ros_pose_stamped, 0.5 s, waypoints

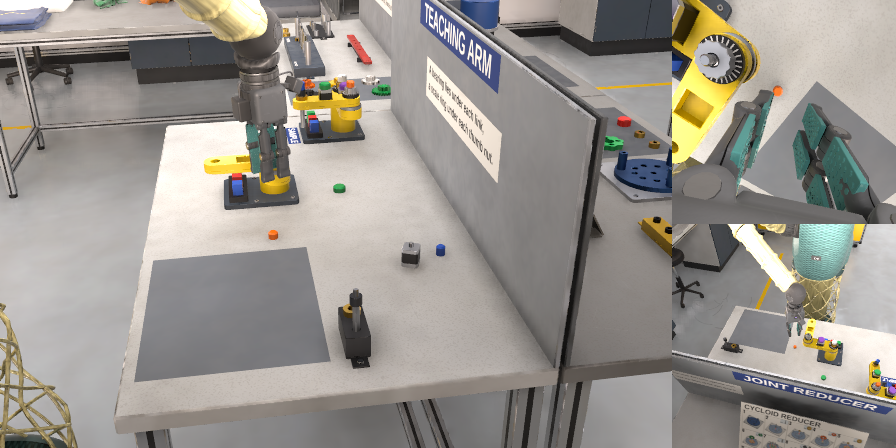R 713 -14 150, 4 2 -100, 37 -93 -1, 33. Base. Camera 699 -1199 652, 9 88 -47, 99 -12 -2
pose: {position: {x: 0.7127, y: -0.0138, z: 0.1500}, orientation: {x: -0.982, y: -0.190, z: -0.021, w: 0.008}}
gripper: {position: 0.0328}
base: {forward: 0.0000, left: 0.0000, turn_left: 0.000}

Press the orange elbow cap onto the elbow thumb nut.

pose: {position: {x: 0.7114, y: -0.0195, z: 0.1043}, orientation: {x: -0.842, y: -0.538, z: -0.027, w: 0.019}}
base: {forward: 0.0006, left: 0.0000, turn_left: 0.000}
